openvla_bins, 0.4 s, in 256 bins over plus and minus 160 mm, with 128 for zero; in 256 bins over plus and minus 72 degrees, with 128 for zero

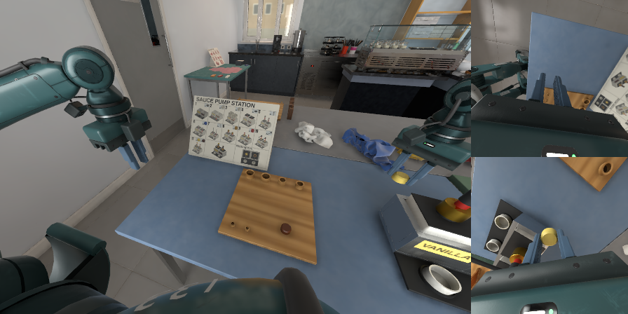R 440 49 415, 0 78 63, -45 -56 70, 30. L -245 11 400, 0 78 63, 34 -59 73, 17. Base. Camera 519, 0 -78 -63

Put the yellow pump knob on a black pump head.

190 119 81 129 143 139 1 128 128 128 128 128 128 40 128 128 128
